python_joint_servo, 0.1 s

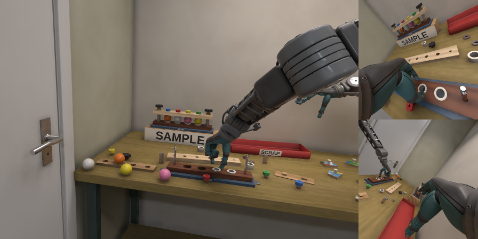R joints -44 31 25 139 83 -44 -47, 355 -263 1097, 38 32 -87, 67 55 50, 96, tips 15 -12 123, 21 106 124, 4 106 125, -13 107 122. L joints 52 58 -89 100 34 -34 49, 518 249 916, 0 -1 -100, -94 33 0, 22, tips 15 -22 124, 15 -75 125, 6 -43 74, -10 -41 65. Torso joints 526. Base. Camera 85 999 1263, 63 -75 -22, -76 -65 6
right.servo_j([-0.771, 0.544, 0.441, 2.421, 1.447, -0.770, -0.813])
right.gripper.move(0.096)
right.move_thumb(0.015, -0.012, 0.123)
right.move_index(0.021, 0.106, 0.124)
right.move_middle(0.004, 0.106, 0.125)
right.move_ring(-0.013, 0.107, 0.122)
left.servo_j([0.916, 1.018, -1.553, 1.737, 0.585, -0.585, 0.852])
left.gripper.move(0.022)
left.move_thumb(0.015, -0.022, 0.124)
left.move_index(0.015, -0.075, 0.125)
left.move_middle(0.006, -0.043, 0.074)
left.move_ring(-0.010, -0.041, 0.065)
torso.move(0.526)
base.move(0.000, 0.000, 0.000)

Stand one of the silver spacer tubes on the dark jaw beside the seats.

right.servo_j([-0.771, 0.544, 0.442, 2.421, 1.447, -0.771, -0.814])
left.servo_j([0.963, 1.025, -1.553, 1.815, 0.672, -0.626, 0.793])
left.gripper.move(0.000)
left.move_thumb(0.017, -0.046, 0.117)
left.move_index(0.017, -0.051, 0.119)
left.move_middle(0.006, -0.043, 0.071)
left.move_ring(-0.010, -0.041, 0.062)
